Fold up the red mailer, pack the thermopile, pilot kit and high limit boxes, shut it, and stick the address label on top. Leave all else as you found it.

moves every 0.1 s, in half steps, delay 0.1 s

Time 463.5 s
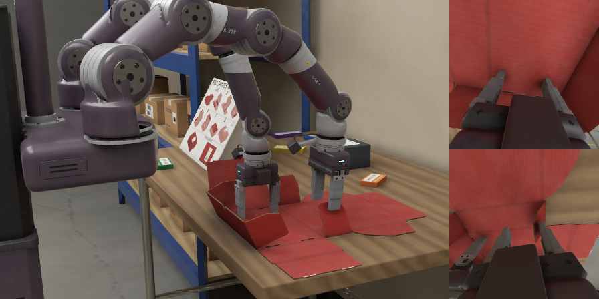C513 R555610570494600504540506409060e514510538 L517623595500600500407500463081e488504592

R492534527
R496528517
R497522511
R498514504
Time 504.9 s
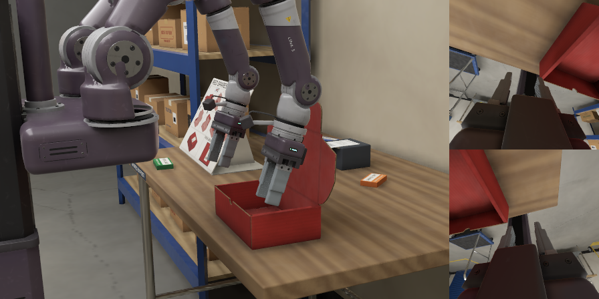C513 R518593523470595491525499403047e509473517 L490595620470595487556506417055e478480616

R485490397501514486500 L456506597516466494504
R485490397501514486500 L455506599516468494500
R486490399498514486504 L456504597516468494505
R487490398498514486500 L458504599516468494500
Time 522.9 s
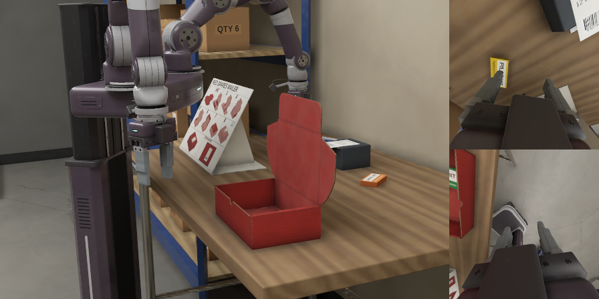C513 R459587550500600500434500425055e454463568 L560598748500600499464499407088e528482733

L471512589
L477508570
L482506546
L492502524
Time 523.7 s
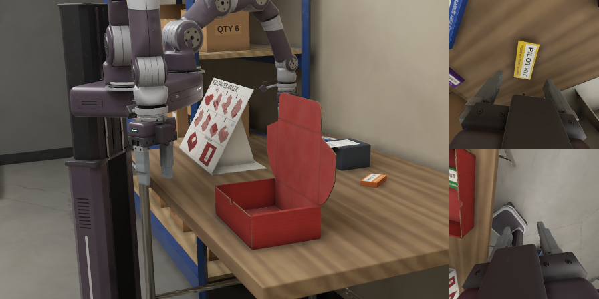C513 R459587550500600500434500425055e454463568 L553602769500600500464500407088e523487747

hold
L497498500
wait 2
L503514497
L507532496
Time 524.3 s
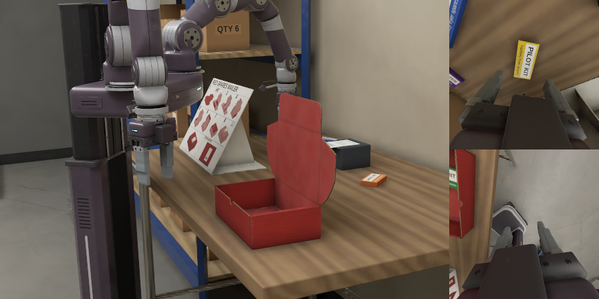C513 R459587550500600500434500425055e454463568 L553603769500600500464500407088e523488747

L513552493499498499500
L514566492
L509564495
L503554497
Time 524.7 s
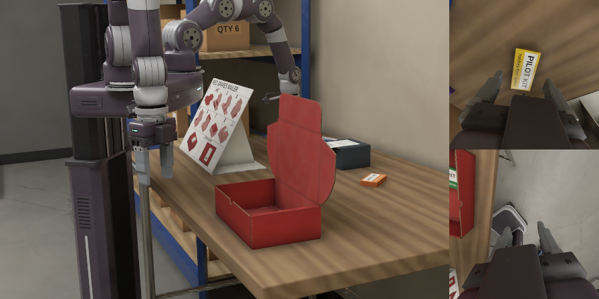C513 R459587550500600500434500425055e454463568 L556616768499600499465499406088e527499748

L501540499
L499530499
L497514500
L497504500
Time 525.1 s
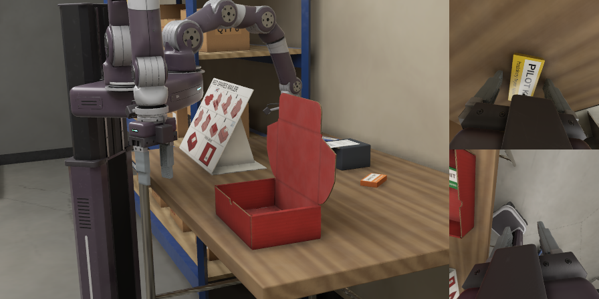C513 R459587550500600500434500425055e454463568 L556623768500600499465499406088e528505748

hold
L499498499501500499460
L499498499500500500460
L499498501500500500460
L499498501
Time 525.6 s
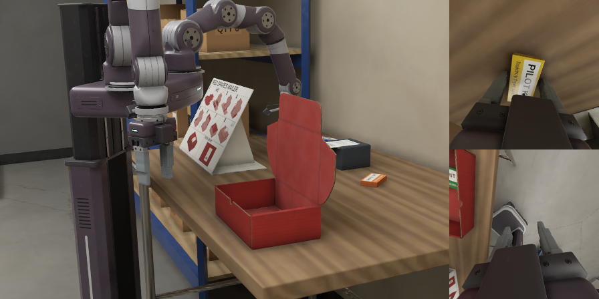C513 R459587550500600500434500425055e454463568 L557623768500600500465500406055e528506748

hold
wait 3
L500498500
hold
hold
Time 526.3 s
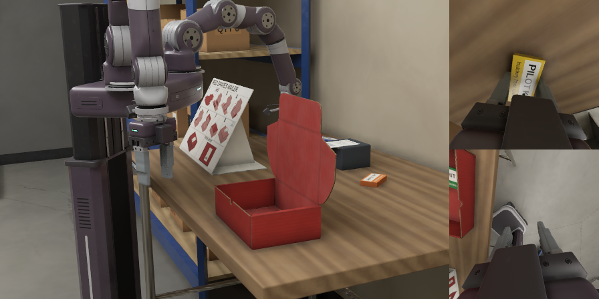C513 R459587550500600500434500425055e454463568 L557623768500600500465500406054e528506748

hold
L499472499
L500444497
L500420489
L503408473500498500500
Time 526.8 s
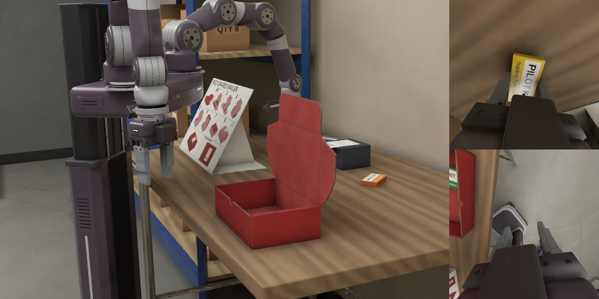C513 R459587550500600500434500425055e454463568 L557617768501600500465500406054e528500747

L508424441499496501500
L514452411499494501500
L517472395499492501500
L519480390499492501500
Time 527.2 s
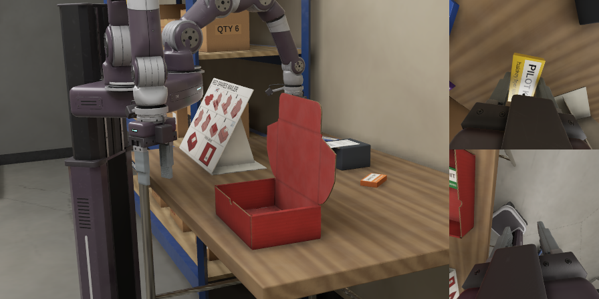C513 R459587550500600500434500425055e454463568 L559602756501600501468501405054e527486739

L517482392499494501500
L516482390499494501500
L517482392497492500500
L516484390497492500500
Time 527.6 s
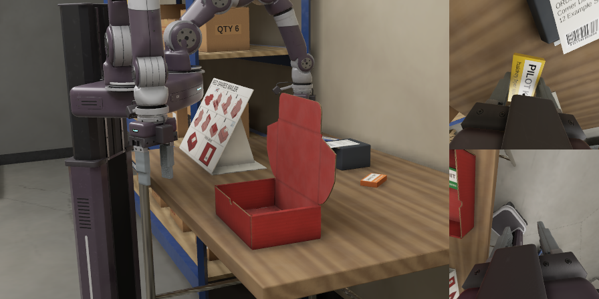C513 R459587550500600500434500425055e454463568 L564598730500600501473501404054e531481719

L516482390499492499500
L510484393500492500500
L487486398499490501500
L460488401497488500500
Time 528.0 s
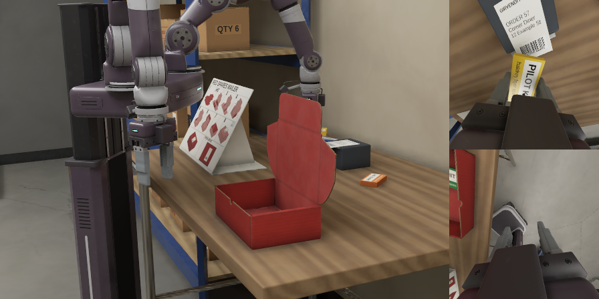C513 R459587550500600500434500425055e454463568 L567595707500600501480501402054e531478704

L436492412497488500500
L420496424499486501500
L414498430499486501500
L411498430499486501500
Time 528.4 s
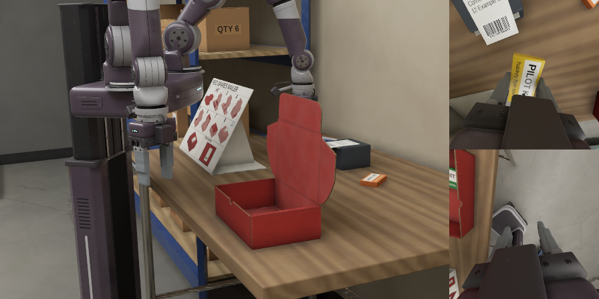C513 R459587550500600500434500425055e454463568 L556594691501600501488501401054e527474695

L411498430499486501500
L411498430499486501500
L412496431499486501500
L412496431499486501500
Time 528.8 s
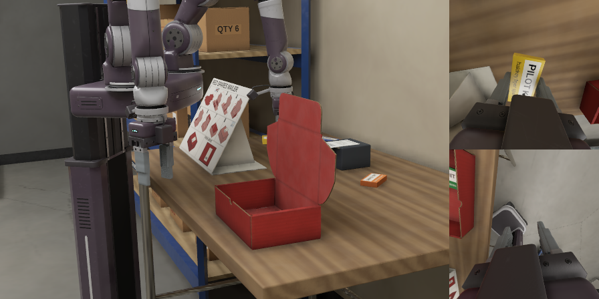C513 R459587549500600500434500425055e454463568 L538594675501600501499501400054e519470682

L412498431499486501500
L410498431499486501500
L412498431499486501500
L411498432499486501500
